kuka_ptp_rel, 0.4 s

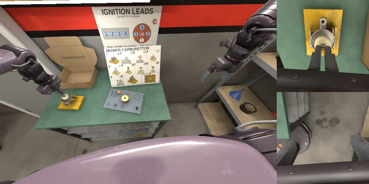R joints -2 127 -6 106 -70 33 111, 390 -473 267, 0 0 -100, 0 -100 0, 110. L joints 109 51 -127 72 -72 17 3, 548 420 129, 0 0 -100, 95 -30 0, 8. Torso joints 791. Base. Camera 126 -14 631, 56 -11 -82, -18 -98 0

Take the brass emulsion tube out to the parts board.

L: PTP_REL {A1 2.96, A2 0.29, A3 0.64, A4 0.34, A5 -3.48, A6 0.62, A7 -0.89}
L: GRIP(0.0)
